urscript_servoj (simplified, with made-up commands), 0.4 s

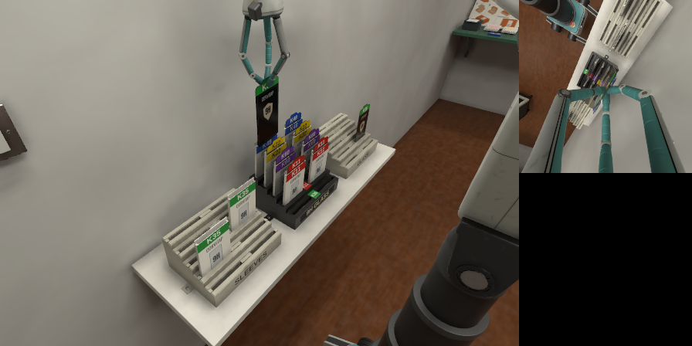R joints 110 35 -98 115 105 -92 79, 506 -101 430, 0 -10 -99, 100 -1 0, 0, tips 0 -6 199, 5 4 198, -4 4 199. Torso joints 473. Base. Camera 65 448 698, 51 -61 -60, -76 -65 0
servoj([1.9237, 0.6062, -1.7119, 2.0062, 1.8356, -1.6122, 1.3776])
rq_move(255)
set_thumb([0.000, -0.006, 0.199])
set_index([0.005, 0.004, 0.198])
set_middle([-0.004, 0.004, 0.199])
set_torso([0.473])
set_base([0.000, 0.000, 0.0000])

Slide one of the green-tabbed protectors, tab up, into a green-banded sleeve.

servoj([1.8821, 0.3516, -1.7112, 1.9267, 1.8301, -1.5501, 1.5453])
rq_move(243)
set_thumb([-0.001, 0.009, 0.193])
set_index([-0.008, -0.006, 0.191])
set_middle([0.009, -0.009, 0.192])
set_torso([0.472])
